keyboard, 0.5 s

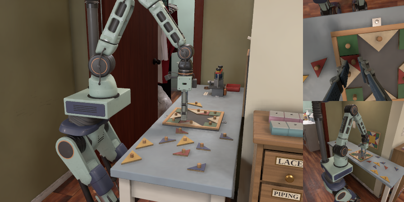R 146 418 1278, 0 100 0, 18 0 98, 28. Base. Camera 461, 0 27 96, 100 0 0

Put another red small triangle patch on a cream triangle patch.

> a8 r17 s66 e11
